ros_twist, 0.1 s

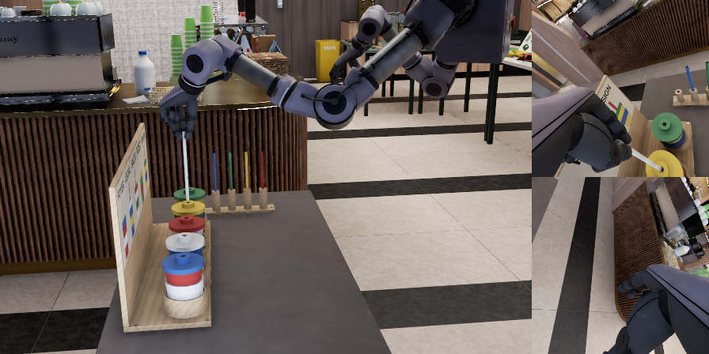R 420 -300 335, -12 -29 -95, 99 -8 -10, 96, tips 15 -12 123, 26 105 124, 5 106 125, -16 106 122, -40 102 103. L 620 440 313, 0 0 -100, -94 34 0, 1, tips 15 -37 124, 21 -52 126, 5 -55 125, -11 -40 64, -27 -38 58. Base. Camera -201 1726 670, 40 -86 -30, -91 -42 -2

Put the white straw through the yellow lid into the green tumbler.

right_twist: {linear: {x: 0.000, y: 0.000, z: 0.000}, angular: {x: 0.00, y: 0.00, z: 0.00}}
right_gripper: {position: 0.096}
right_thumb: {thumb_x: 0.000, thumb_y: 0.000, thumb_z: 0.000}
right_index: {index_x: 0.000, index_y: 0.000, index_z: 0.000}
right_middle: {middle_x: 0.000, middle_y: 0.000, middle_z: 0.000}
right_ring: {ring_x: 0.000, ring_y: 0.000, ring_z: 0.000}
right_little: {little_x: 0.000, little_y: 0.000, little_z: 0.000}
left_twist: {linear: {x: -0.001, y: -0.001, z: -0.033}, angular: {x: 0.00, y: 0.00, z: 0.00}}
left_gripper: {position: 0.000}
left_thumb: {thumb_x: 0.000, thumb_y: 0.000, thumb_z: 0.000}
left_index: {index_x: 0.000, index_y: 0.000, index_z: 0.000}
left_middle: {middle_x: 0.000, middle_y: 0.000, middle_z: 0.000}
left_ring: {ring_x: 0.000, ring_y: 0.000, ring_z: 0.000}
left_little: {little_x: 0.000, little_y: 0.000, little_z: 0.000}
cmd_vel: {linear: {x: 0.000, y: 0.000}, angular: {z: 0.00}}
